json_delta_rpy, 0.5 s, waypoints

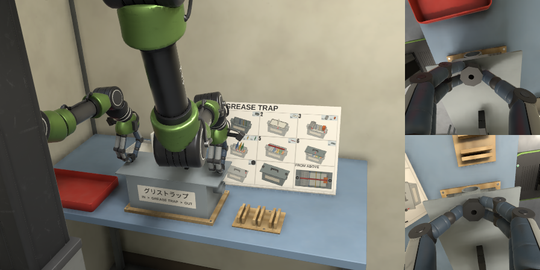R 606 -148 163, -5 0 -100, -100 4 5, 22, tips 0 -20 144, 12 19 145, -12 20 146. L 604 168 163, -5 1 -100, 96 -27 -5, 22, tips 0 20 144, 12 -20 146, -12 -19 146. Base. Camera -533 -536 831, 85 33 -42, 33 -94 -6

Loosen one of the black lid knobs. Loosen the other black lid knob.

{"right": {"position": {"x": -0.9, "y": 0.2, "z": 0.2}, "rotation": {"roll": 0.2, "pitch": 0.0, "yaw": -0.8}, "grip": 0.19, "thumb": {"thumb_x": 0.0, "thumb_y": -2.0, "thumb_z": 0.2}, "index": {"index_x": 0.0, "index_y": 1.8, "index_z": 0.1}, "middle": {"middle_x": 0.0, "middle_y": 1.8, "middle_z": 0.1}}, "left": {"position": {"x": -0.1, "y": 0.5, "z": 1.1}, "rotation": {"roll": 0.1, "pitch": 0.0, "yaw": -1.2}, "grip": 0.20, "thumb": {"thumb_x": 0.0, "thumb_y": 2.1, "thumb_z": 0.2}, "index": {"index_x": 0.0, "index_y": -1.8, "index_z": 0.1}, "middle": {"middle_x": 0.0, "middle_y": -2.2, "middle_z": 0.1}}, "base": {"forward": -0.1, "left": 0.0, "turn_left": 0.0}}
